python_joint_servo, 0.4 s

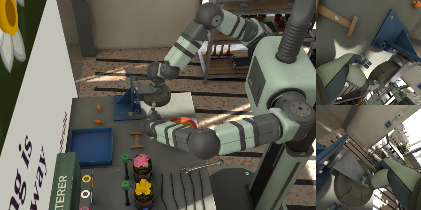R joints 130 -17 23 91 57 -48 92, 472 -164 120, 2 0 -100, -24 -97 0, 1, tips 13 29 104, 13 50 105, 6 37 53, -8 34 49. L joints 93 20 55 85 4 -30 74, 485 -87 79, -15 -99 4, 0 4 100, 48, tips 13 -9 104, 20 -69 105, 6 -69 106, -8 -34 55. Torso joints 762. Base. Camera 524 860 1082, -4 -69 -72, -100 4 2
right.servo_j([2.269, -0.291, 0.396, 1.594, 1.001, -0.845, 1.600])
right.gripper.move(0.001)
right.move_thumb(0.013, 0.029, 0.104)
right.move_index(0.013, 0.050, 0.105)
right.move_middle(0.006, 0.037, 0.053)
right.move_ring(-0.008, 0.034, 0.049)
left.servo_j([1.620, 0.353, 0.968, 1.477, 0.075, -0.531, 1.290])
left.gripper.move(0.048)
left.move_thumb(0.013, -0.009, 0.104)
left.move_index(0.020, -0.069, 0.105)
left.move_middle(0.006, -0.069, 0.106)
left.move_ring(-0.008, -0.034, 0.055)
torso.move(0.762)
base.move(0.000, 0.000, 0.000)

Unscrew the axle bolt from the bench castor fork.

right.servo_j([2.439, -0.180, 0.469, 2.016, 0.830, -0.192, 1.150])
right.gripper.move(0.000)
right.move_thumb(0.014, 0.041, 0.100)
right.move_index(0.016, 0.037, 0.100)
right.move_ring(-0.008, 0.035, 0.048)
left.servo_j([1.621, 0.352, 0.968, 1.475, 0.076, -0.532, 1.292])
left.move_thumb(0.013, -0.010, 0.104)
left.move_ring(-0.008, -0.034, 0.054)
